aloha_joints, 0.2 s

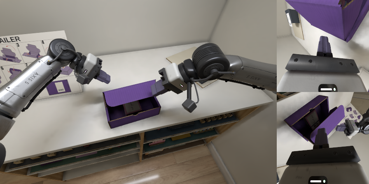R joints 90 69 -75 128 -78 56 -107, 447 -201 203, 33 65 -69, 10 70 71, 0. L joints 92 9 -85 56 -49 77 -148, 608 -71 168, -28 -66 -69, 9 70 -71, 0. Torso joints 362. Base. Head -25 51. Camera 229 -33 526, 57 -27 -78, -43 -90 0
[1.607, 0.155, -1.482, 0.982, -0.853, 1.342, -2.578, 0.00, 1.575, 1.197, -1.306, 2.228, -1.361, 0.969, -1.864, 0.00, 0.362, 0.000, 0.000, 0.000, -0.443, 0.891]

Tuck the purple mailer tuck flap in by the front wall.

[1.608, 0.020, -1.510, 0.855, -0.814, 1.362, -2.599, 0.00, 1.612, 1.078, -1.375, 2.278, -1.616, 0.924, -1.592, 0.00, 0.361, 0.000, 0.000, 0.000, -0.443, 0.891]
